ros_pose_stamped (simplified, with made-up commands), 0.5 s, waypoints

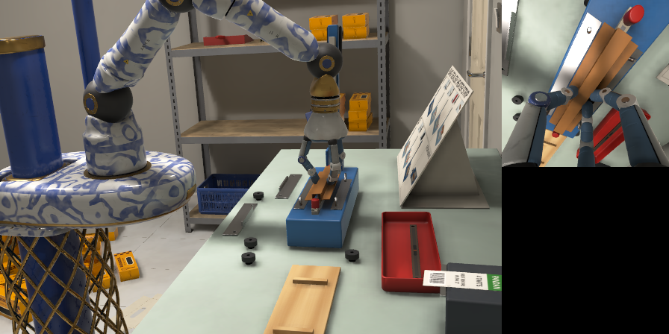R 561 -1 971, -3 1 -100, 100 1 -3, 17, tips 0 -21 147, 10 10 144, -11 10 144. Base. Camera 764 -1236 1367, -28 92 -28, 96 27 -7
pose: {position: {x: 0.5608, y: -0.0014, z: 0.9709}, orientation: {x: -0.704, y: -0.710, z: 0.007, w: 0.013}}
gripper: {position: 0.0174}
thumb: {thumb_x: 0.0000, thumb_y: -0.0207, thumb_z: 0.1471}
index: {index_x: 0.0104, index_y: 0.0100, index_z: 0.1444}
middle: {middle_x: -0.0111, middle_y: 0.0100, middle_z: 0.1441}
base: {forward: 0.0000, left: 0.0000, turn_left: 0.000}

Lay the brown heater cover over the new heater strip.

pose: {position: {x: 0.5604, y: -0.0014, z: 0.9659}, orientation: {x: -0.702, y: -0.711, z: 0.016, w: 0.020}}
gripper: {position: 0.0027}
thumb: {thumb_x: 0.0000, thumb_y: -0.0102, thumb_z: 0.1428}
index: {index_x: 0.0059, index_y: 0.0031, index_z: 0.1412}
middle: {middle_x: -0.0068, middle_y: 0.0039, middle_z: 0.1412}
base: {forward: 0.0001, left: 0.0002, turn_left: 0.000}
